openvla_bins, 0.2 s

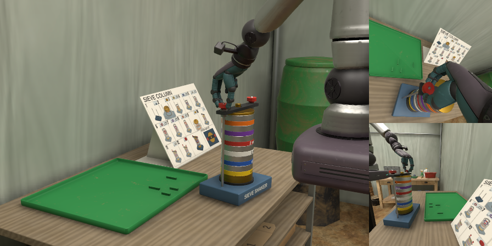R 117 -57 1335, 0 98 22, -54 -18 82, 24, tips 14 27 124, 23 65 125, 7 66 125, -10 43 56, -22 42 51. Base. Camera 551, 0 -97 -23

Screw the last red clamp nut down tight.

128 128 128 129 163 135 24 128 128 128 128 128 128 128 128 128 128 128 128 128 128 128 128 128 128
